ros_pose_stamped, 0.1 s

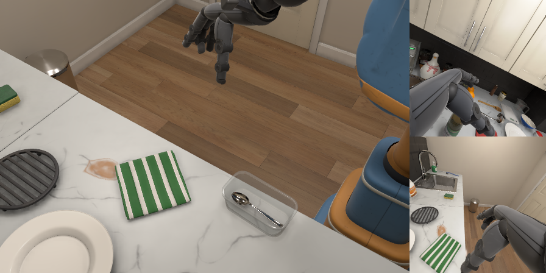R 309 -409 349, 31 -17 -94, -48 -88 0, 92, tips 17 -13 122, 29 106 124, 6 85 122, -17 92 122. L 441 34 417, 43 -80 -41, -90 -43 -11, 96, tips 17 13 122, 29 -106 124, 6 -107 125, -18 -107 121. Camera 785 -70 792, -54 -39 -75, -57 82 -2
right_pose: {position: {x: 0.3085, y: -0.4086, z: 0.3487}, orientation: {x: 0.953, y: -0.244, z: 0.174, w: 0.045}}
right_gripper: {position: 0.0918}
right_thumb: {thumb_x: 0.0168, thumb_y: -0.0126, thumb_z: 0.1219}
right_index: {index_x: 0.0291, index_y: 0.1059, index_z: 0.1235}
right_middle: {middle_x: 0.0056, middle_y: 0.0853, middle_z: 0.1223}
right_ring: {ring_x: -0.0166, ring_y: 0.0915, ring_z: 0.1221}
left_pose: {position: {x: 0.4406, y: 0.0336, z: 0.4174}, orientation: {x: 0.692, y: -0.474, z: 0.484, w: 0.250}}
left_gripper: {position: 0.0960}
left_thumb: {thumb_x: 0.0168, thumb_y: 0.0126, thumb_z: 0.1220}
left_index: {index_x: 0.0291, index_y: -0.1059, index_z: 0.1235}
left_middle: {middle_x: 0.0056, middle_y: -0.1069, middle_z: 0.1246}
left_ring: {ring_x: -0.0180, ring_y: -0.1070, ring_z: 0.1210}

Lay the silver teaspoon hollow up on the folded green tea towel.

right_pose: {position: {x: 0.3087, y: -0.4082, z: 0.3490}, orientation: {x: 0.953, y: -0.244, z: 0.175, w: 0.045}}
right_gripper: {position: 0.0711}
right_index: {index_x: 0.0291, index_y: 0.1049, index_z: 0.1235}
right_middle: {middle_x: 0.0056, middle_y: 0.0433, middle_z: 0.0793}
right_ring: {ring_x: -0.0126, ring_y: 0.0395, ring_z: 0.0701}
left_pose: {position: {x: 0.4408, y: 0.0337, z: 0.4174}, orientation: {x: 0.692, y: -0.474, z: 0.484, w: 0.250}}
